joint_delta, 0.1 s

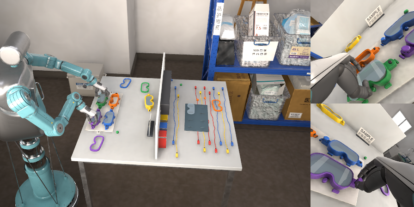R joints 28 -4 -57 86 -20 -102 87, 427 -12 56, 1 1 -100, 80 -60 0, 12, tips 15 33 125, 21 60 125, 4 60 126. L joints 51 44 -70 75 56 -34 13, 558 270 44, 1 -1 -100, -93 37 -2, 20, tips 17 -22 107, 17 -70 107, 6 -45 66. Torso joints 388. Base. Camera 258 -1742 1483, 27 75 -60, 94 -34 1

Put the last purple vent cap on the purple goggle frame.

R507506490496515502511488t500508498i500496499m500496499 L497499500500493503505485t500497499i500504499m500500500 B500500500
